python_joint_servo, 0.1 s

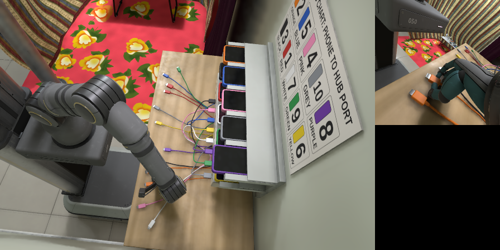R joints 16 46 -13 100 -151 -76 34, 342 -91 -3, -26 -3 -96, -26 96 4, 6, tips 15 25 90, 16 51 92, 6 36 59. Torso joints 528. Base. Camera 459 -325 832, -1 46 -89, 99 10 4
arm.servo_j([0.276, 0.810, -0.222, 1.746, -2.640, -1.324, 0.593])
arm.gripper.move(0.006)
arm.move_thumb(0.015, 0.025, 0.090)
arm.move_index(0.016, 0.051, 0.092)
arm.move_middle(0.006, 0.036, 0.059)
torso.move(0.528)
base.move(0.000, 0.000, 0.000)

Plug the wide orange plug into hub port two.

arm.servo_j([0.277, 0.804, -0.224, 1.750, -2.641, -1.330, 0.592])
arm.gripper.move(0.000)
arm.move_thumb(0.016, 0.036, 0.086)
arm.move_index(0.017, 0.040, 0.086)
arm.move_middle(0.006, 0.036, 0.056)
